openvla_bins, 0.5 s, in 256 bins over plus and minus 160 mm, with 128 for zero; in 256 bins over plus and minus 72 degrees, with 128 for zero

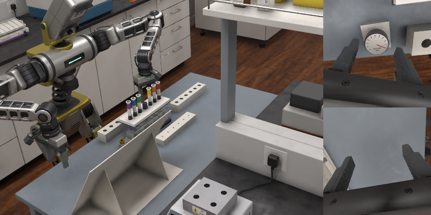R -387 196 1587, 6 86 51, -79 -27 55, 80. L -66 -53 2047, 7 86 50, -83 33 -45, 58. Base. Camera 1071, -7 -86 -51

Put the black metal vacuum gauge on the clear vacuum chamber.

128 128 128 128 128 128 187 129 140 136 128 128 129 135 128 128 128
